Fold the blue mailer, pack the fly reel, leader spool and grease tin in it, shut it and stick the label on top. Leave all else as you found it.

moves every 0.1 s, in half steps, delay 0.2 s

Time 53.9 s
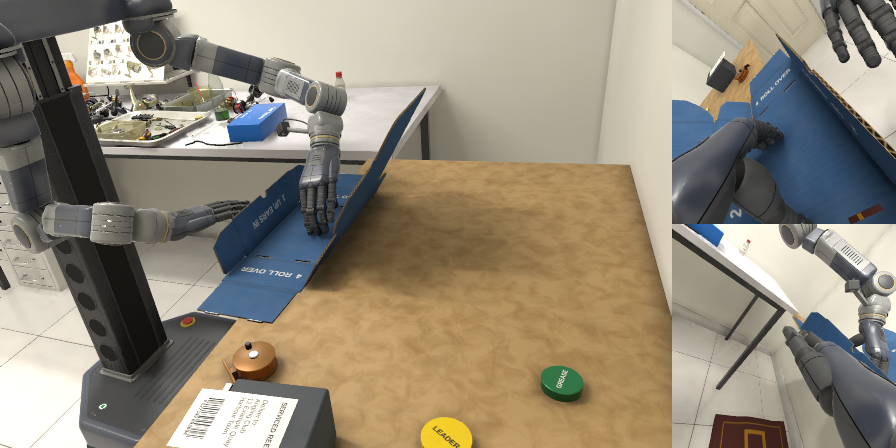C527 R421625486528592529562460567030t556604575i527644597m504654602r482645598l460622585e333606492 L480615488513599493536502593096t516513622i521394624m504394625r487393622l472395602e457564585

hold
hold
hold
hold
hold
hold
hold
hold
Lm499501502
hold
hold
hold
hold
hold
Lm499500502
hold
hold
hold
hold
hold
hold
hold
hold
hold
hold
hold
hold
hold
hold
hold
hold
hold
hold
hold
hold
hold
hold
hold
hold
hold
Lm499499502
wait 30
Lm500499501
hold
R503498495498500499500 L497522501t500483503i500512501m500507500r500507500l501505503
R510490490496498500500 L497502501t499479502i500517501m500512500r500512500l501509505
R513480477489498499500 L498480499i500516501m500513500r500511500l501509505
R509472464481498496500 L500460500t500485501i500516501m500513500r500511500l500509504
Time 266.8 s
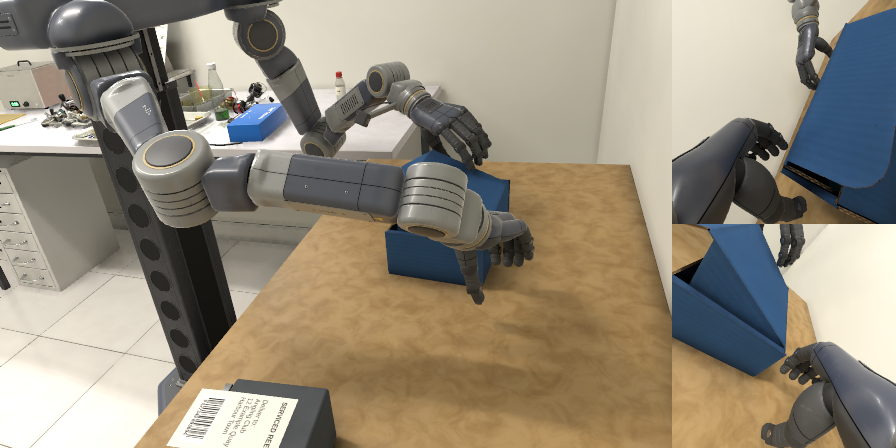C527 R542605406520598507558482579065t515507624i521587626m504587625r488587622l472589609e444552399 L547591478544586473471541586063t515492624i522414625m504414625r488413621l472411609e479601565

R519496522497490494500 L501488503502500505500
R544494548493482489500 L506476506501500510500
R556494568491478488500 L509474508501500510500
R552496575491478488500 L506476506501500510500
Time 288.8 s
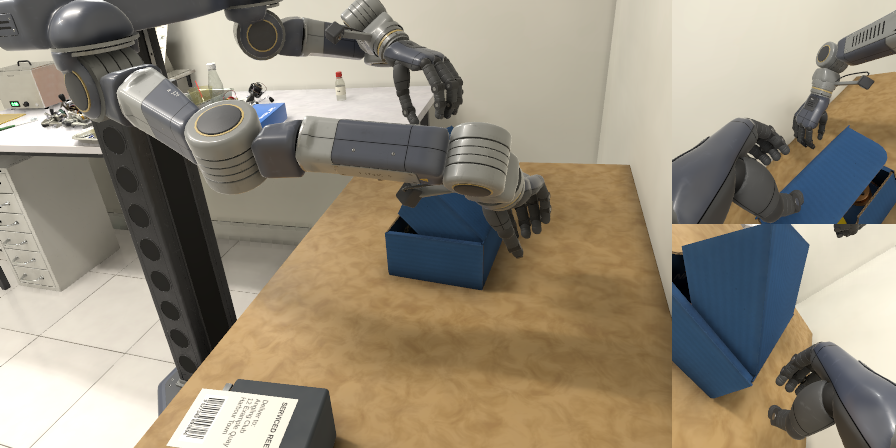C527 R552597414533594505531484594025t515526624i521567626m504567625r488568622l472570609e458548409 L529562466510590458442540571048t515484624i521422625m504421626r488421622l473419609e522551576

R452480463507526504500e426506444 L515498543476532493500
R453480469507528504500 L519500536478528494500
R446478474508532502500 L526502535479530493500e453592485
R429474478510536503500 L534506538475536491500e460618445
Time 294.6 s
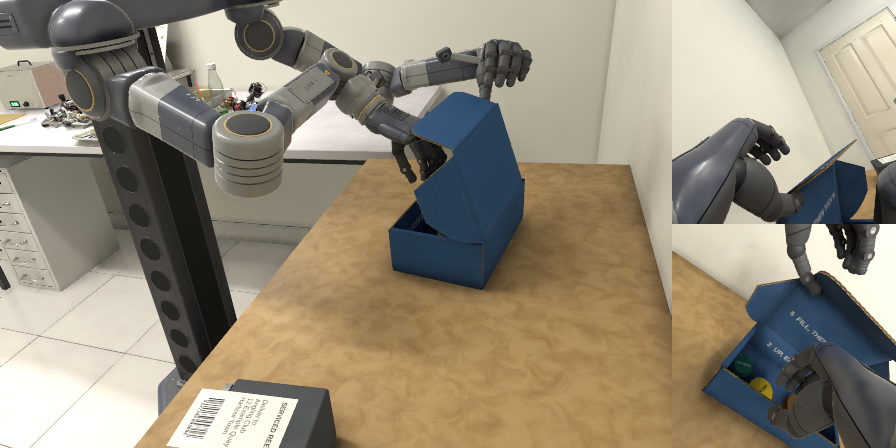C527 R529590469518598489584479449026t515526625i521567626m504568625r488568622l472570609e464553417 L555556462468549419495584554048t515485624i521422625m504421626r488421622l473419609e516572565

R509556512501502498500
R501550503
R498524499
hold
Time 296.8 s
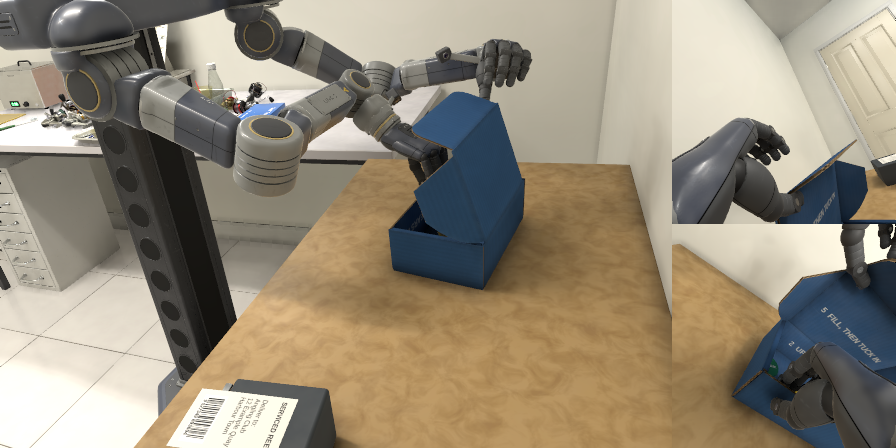C527 R534601476518598489582479447002t515537625i521553626m504555625r487554622l473557609e467558425 L554556462468549419495584554048t515485624i521422625m504421626r488421622l473419609e516572565

Rt502522490i499489494m501497497r501497499l501498499
Rt504530485i499486493m501495496r501496498l501497499
Rt503528486
Rt503527487i497484493m500494497
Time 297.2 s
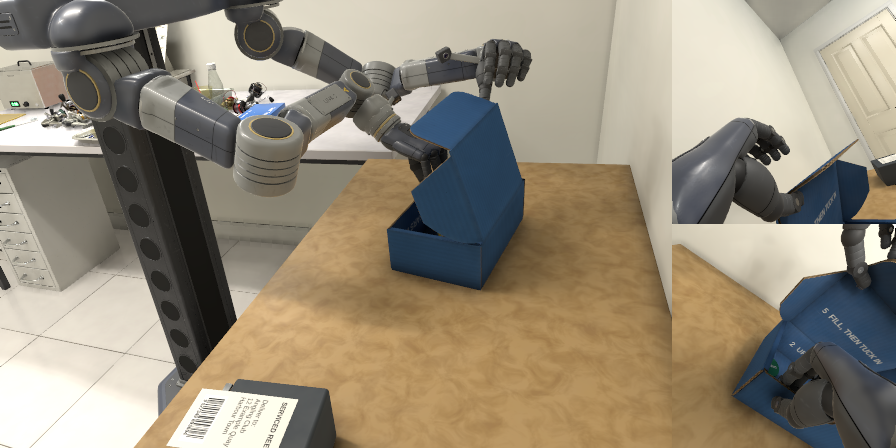C527 R534601476517598489582479447000t515539624i521552625m504553625r488553622l472554610e467558425 L554556462468549419495584554048t515484624i521422625m504421626r488421622l473419609e516572565

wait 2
Rl501498499
R496500500500498500500
R491502500500496500500
R485504498500494500500 Lt499500500
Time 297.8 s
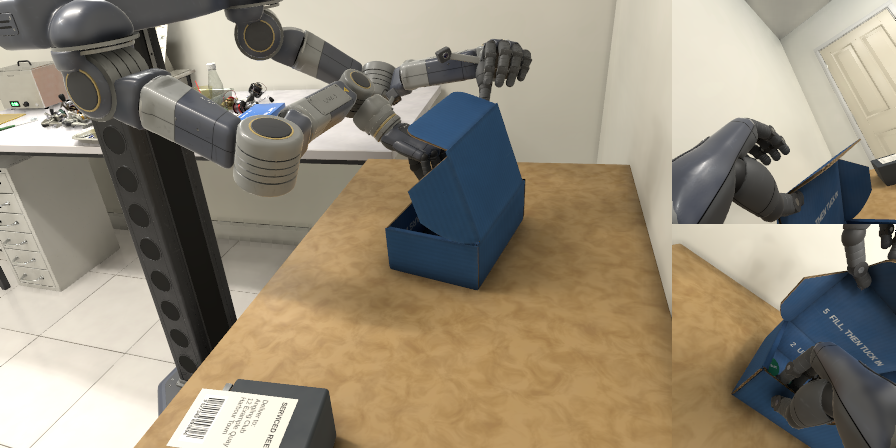C527 R534601475517598489582479447000t517539624i525551625m504552624r488552621l473553609e467558425 L554556462468549419495584554048t515484624i521422625m504421626r488421622l473419609e516572565

R482504499501494498500i495483492
R482504499501492498500
R482504499500492500500e492498486
R485502498500494500500
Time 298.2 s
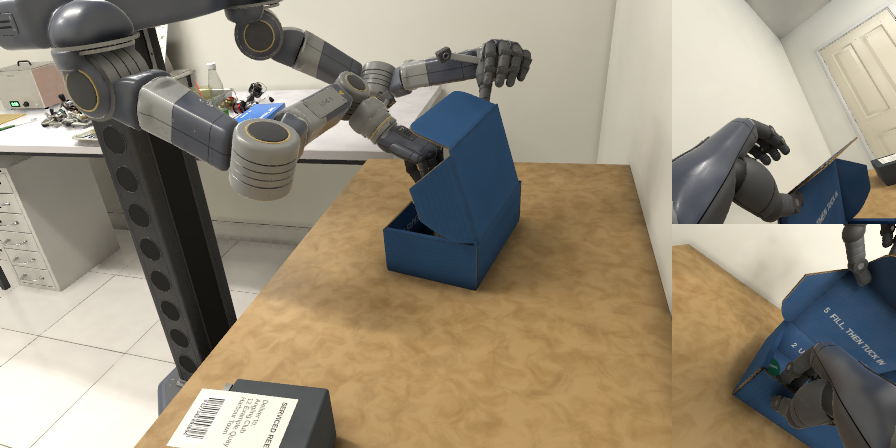C527 R532602476518598490584480451000t516539624i523552625m504552624r488552621l474553609e465559423 L554556462468549419495584554049t515485625i521422625m504421626r488421622l473419609e516572565

R489500499 Lt500498499
hold
R496500500
R497500501498500499500 Lt500498500
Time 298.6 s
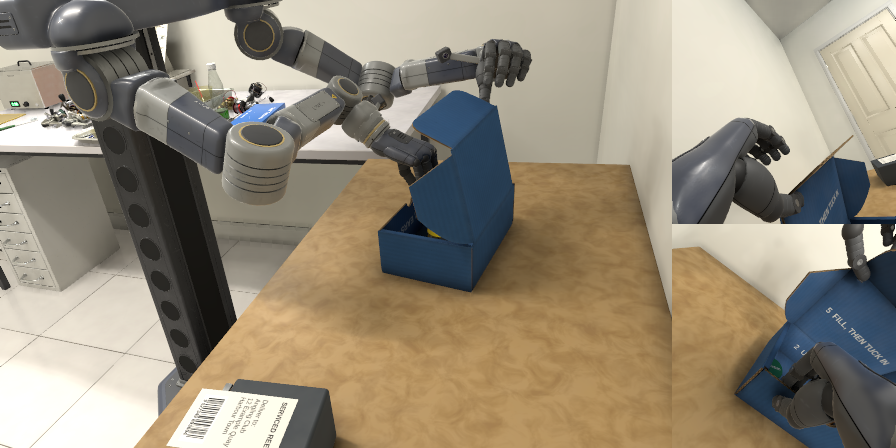C527 R529603475518598491587480455000t515540624i518552625m504552624r488551621l473552609e464559421 L554556462468549419495584554049t515486625i521422625m504421626r488421622l473419609e516571565

hold
Rm501495498r500498499l499500500
L503496495503498499500
L515492486507494504500t500497500
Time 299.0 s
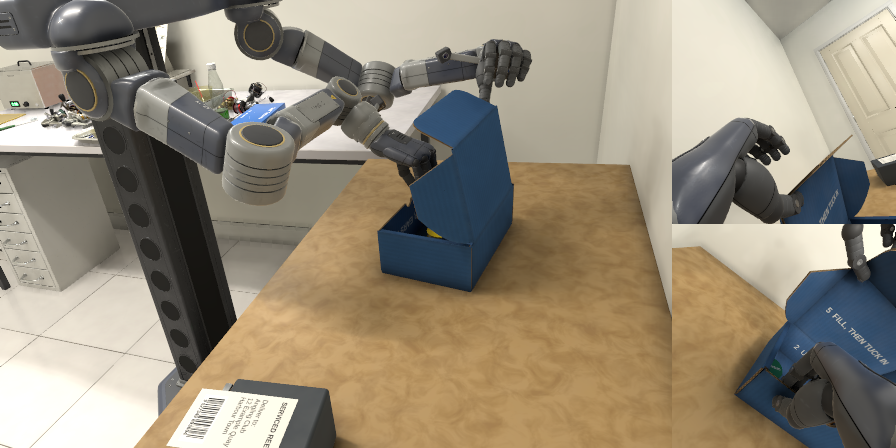C527 R529603475518598490587479455000t515540624i518552625m504552624r488551621l473552609e464559421 L554556462468549419495584554049t515485624i521422625m504421626r488421622l473419609e516571565

L530490476510488506500
L541490468514484508500t501497500
Rt504526488l501498500 L549494461517480510500
L556500458519478511500e527452472
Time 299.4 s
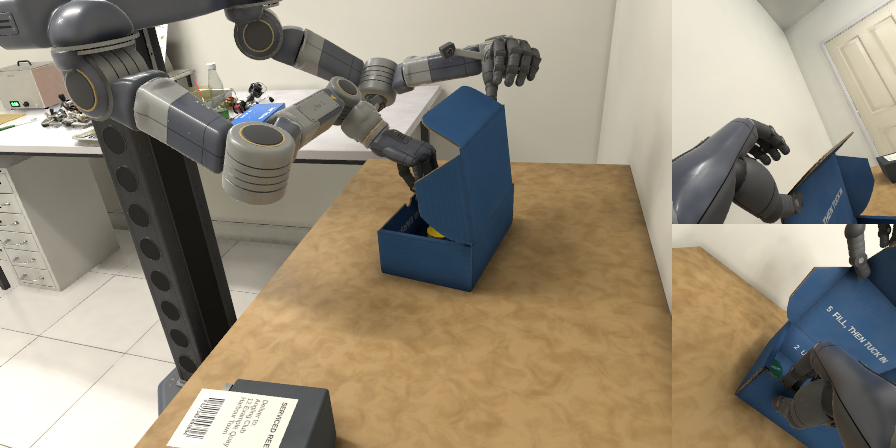C527 R529603475518598490587479455000t515540623i518552625m505552625r488552621l472553609e464559421 L558555459471552420490582557049t515485624i521422625m504421626r488421622l473419609e517569563

L559506457519478511500e523452467
L557512461519478511500e520456461
L549516466517480510500e514464460
L541516473514482508500t499497500e509472464
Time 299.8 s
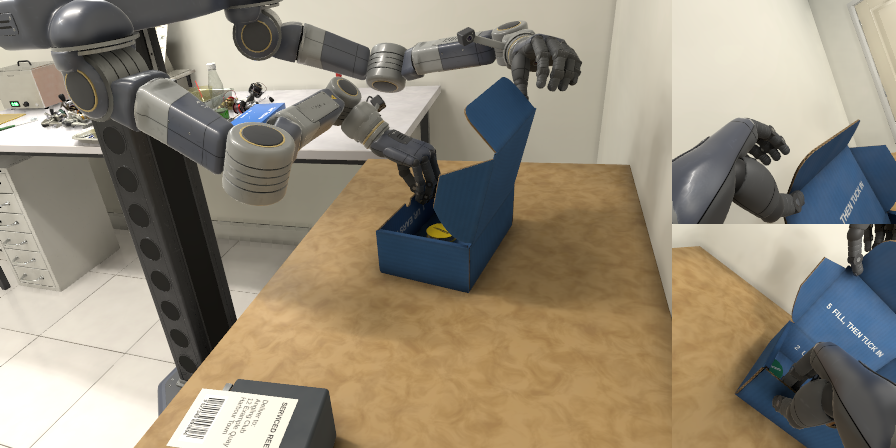C527 R529603475518598490587479455000t515540623i518552625m505552625r488552621l472552609e464559421 L571556451478561424474572565048t516485624i521422625m504421626r488421622l473419609e523559558

L530512480509488505500e506478469
L519510488505494503500
L508504493t499497500
L501500498
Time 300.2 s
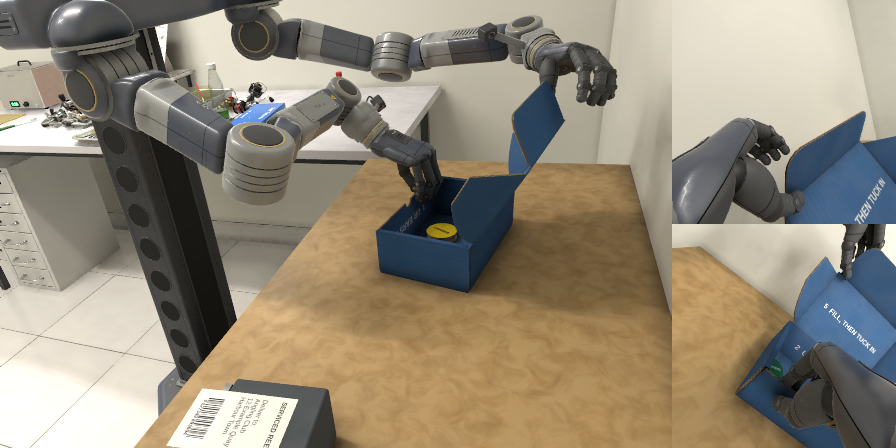C527 R529603475518598490587479455000t515540623i518552625m505552625r488552621l472552609e464559421 L581560445483567428462563568049t516485624i521422625m504421626r488421622l473419609e525553550

hold
Ri501481491l500498499 L497498501
Lt498497500
hold
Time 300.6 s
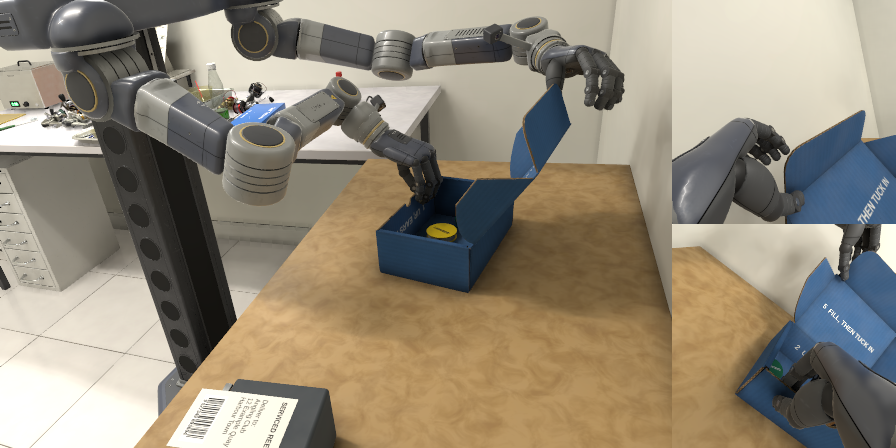C527 R529603475518598490587479455000t515540623i518552625m505552625r488552621l472552609e464559421 L583560444483568429461562568048t516485625i521422625m504421626r488421622l473419609e525552548

Ri498483492
hold
hold
hold
Lt499498499
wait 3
Lt500497500
hold
L491494504
L483490509498502499500
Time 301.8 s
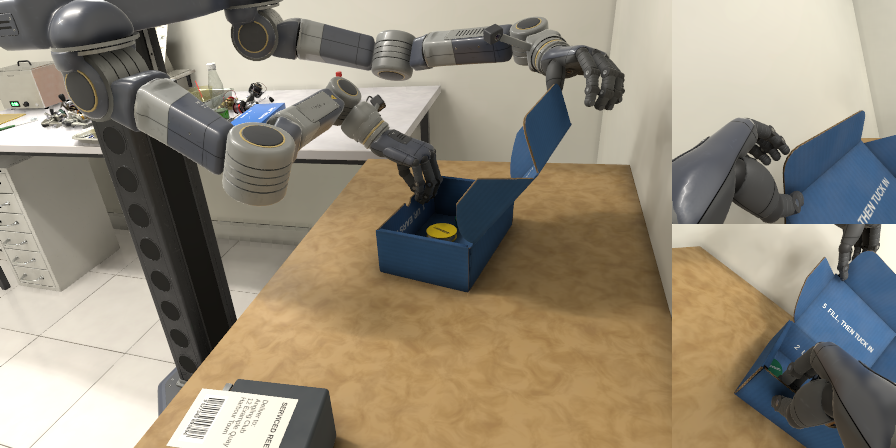C527 R529603475518598490587479455000t516540624i522552626m505552624r488551621l472551609e464559421 L583561444483568429461562568049t515485624i521422625m504421626r488421622l473419609e525552548

L473484515494506494500
L465480521491510492500
L452480528486516492500
Rt502526488r500499500l501498500 L442480534483520490500
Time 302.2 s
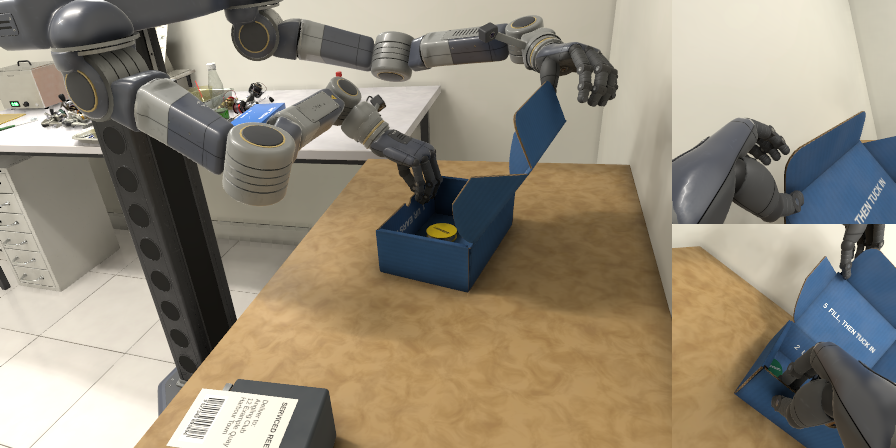C527 R529603475518598490587479455000t516540624i522552626m505552624r488551621l472551609e464559421 L581559445483567428462563568048t515484624i521422625m504421626r488421622l473419609e525554552

L436484540480522486500e482540531
L434490543480524486500e481536530
L438498541481522489500t500499500
L445502536484520491500t500502500
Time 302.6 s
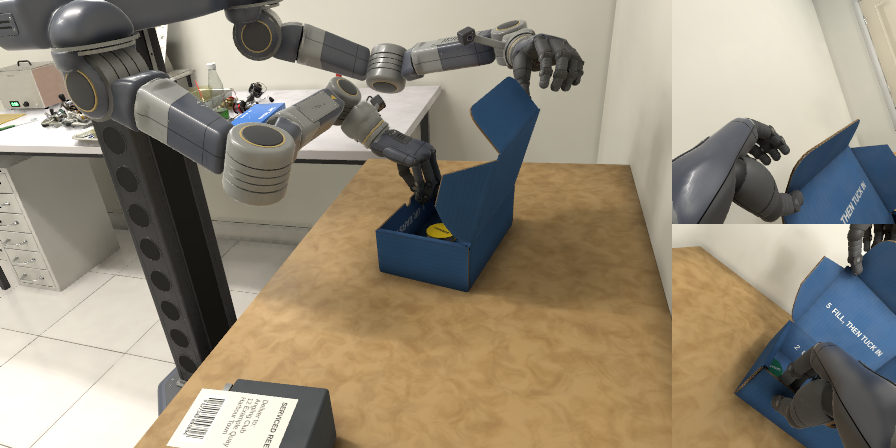C527 R529603476518598490587479455000t516540624i522552626m505552624r488551621l473551609e464559421 L568555452478559422477574563047t515483624i521422625m504421626r488421622l473419609e521562560

L467502522491512495500
L487500507
hold
hold
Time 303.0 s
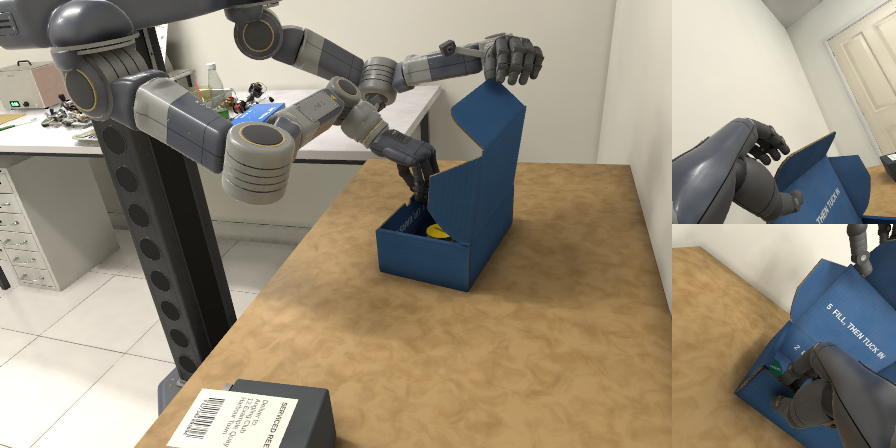C527 R529603476518598490587479455000t516540624i522552626m505552624r487551621l473551609e464559421 L558554460471552419490582556047t515484624i521422625m504421626r488421622l473419609e517569564

hold
hold
L497500498
Rm500496498r500498499l501497499
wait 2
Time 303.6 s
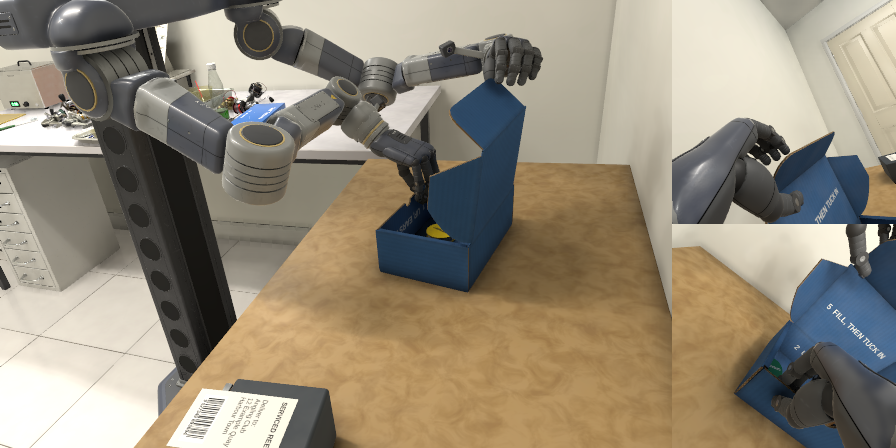C527 R529603476518598490587479455000t516540624i522552626m505552624r487551621l473551609e464559421 L558555460471552420490582556048t515484624i521422625m504421626r488421622l473419609e517569564

hold
L496498500e497512485
Le491524472
Le489526466
Le489522466
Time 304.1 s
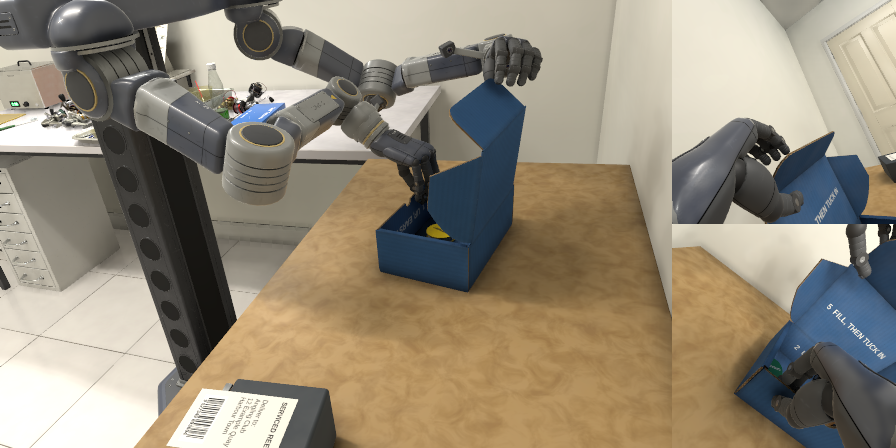C527 R529603476518598490587479455000t516540624i522552626m505552624r487551621l473551609e464559421 L558555460471552420490582556048t515484624i521422625m504421626r488421622l473419609e517570563

Le489520466
Rt501516494i498489496m500498499l500498499 L505496512t500507500i500493500m500494500r500494500l500493500e493512475
Rt500503499i500498499m500499500r500499500l500499500 L520492541t500509500i500492500m500492500r500492500l500492500
Rt500499500i500501500m500501500r500501500l500501500 L531488563503496502500
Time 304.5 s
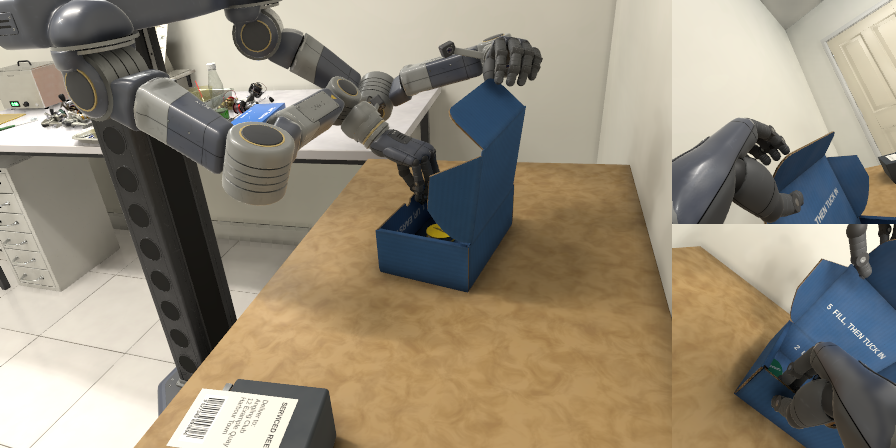C527 R529603476518598490587479455000t516540624i522552626m505552624r487551621l473551609e464559421 L558555460471552420490582557048t515485624i521422625m504421626r488421622l473419609e514576556

Rt500498500i501503500m500503500r500503500l500502500 L526490568513480510500
Rt500497500i500504500m500504500r500504500l500504500 L516496562522466517500
Rt500495500i500510501m500507500r500508500l500508500 L509498553528456523500
R497494498t500486500i500515500m500511500r500516500l500518500 L505500549531450527500e478500575
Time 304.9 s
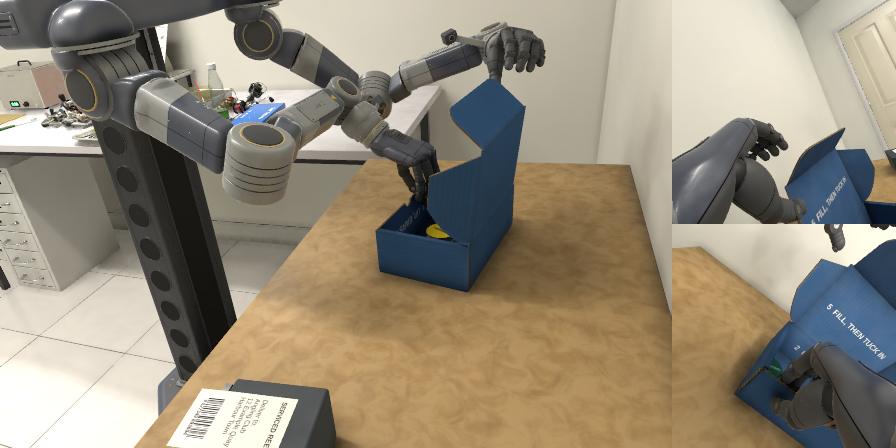C527 R529603476518598490587479455002t516537624i522554626m505554625r487553621l473552609e464559421 L564554473476556421480577560064t514493624i521414625m504413626r488413622l473411609e513576561

R497484498t500479500i499518500m500521501r500519501l499525500 L502502545533448528500
R498468499t499475500i499519499m500524501r500522501l498524501 L502504545533448528500
R501452498t499483500i499518499l500516500 L503504543532448529500
R507450495503500502500m500511500r500512500e507474495 L503506543533448530500
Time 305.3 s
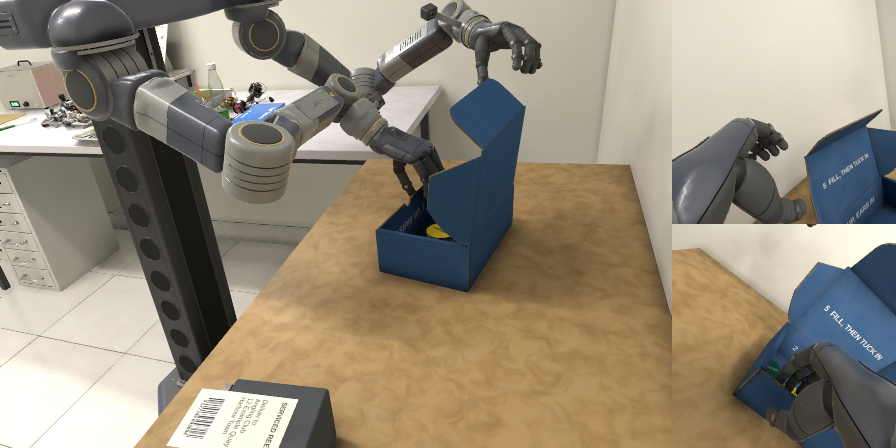C527 R529601475518598490587479455037t516520624i522572626m505571625r487571622l473575610e464558421 L566555484492571430444555562065t514493624i521414625m504413626r488413622l473411609e508577577

R523462488507504508500l501504499 L506508547534448529500
R542478478508508514500 L509510549533448528500
R560490472509508517500 L510514547531448527500
R566502468509508517500 L509516544529452526500
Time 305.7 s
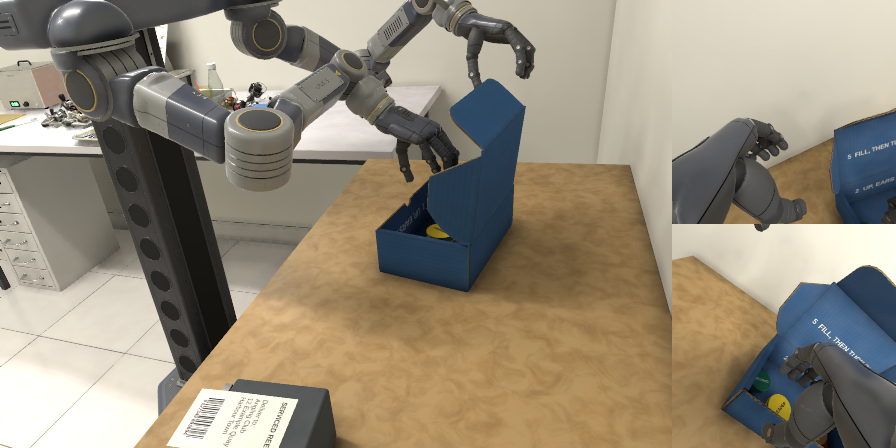C527 R533592474514599493587484452064t515507624i521587625m504586626r487586622l473586610e465553420 L568557495499585448414526544065t514493624i521414625m504413626r488413622l473411609e510568587

R560516472510510515500e515492522 L508518543527456525500
R542530478507508511500e513496521 L505514535521464519500
R519542490 L502506517513482510500
R502542497
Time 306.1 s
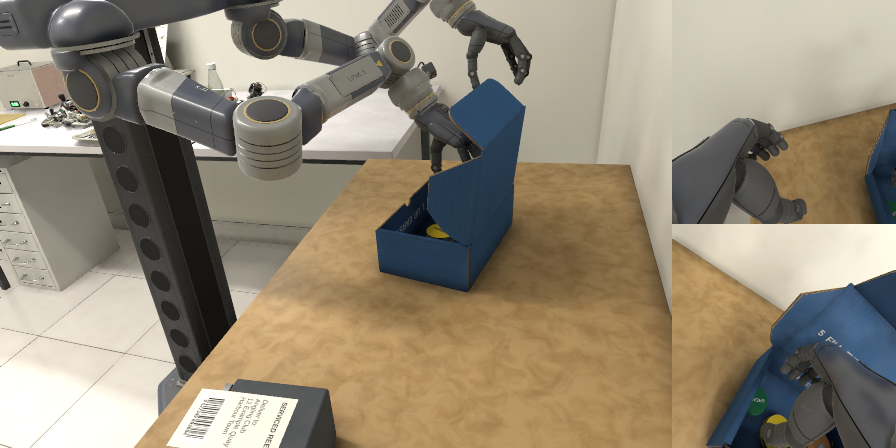C527 R546594468501600499584499446065t515507624i521587625m504586626r487586622l473589609e468551424 L571562506498594466401503513065t514493624i521414625m504413626r488413622l473411609e515557587

R496524500 L496498500
hold
R497498501500500500500
R498498499
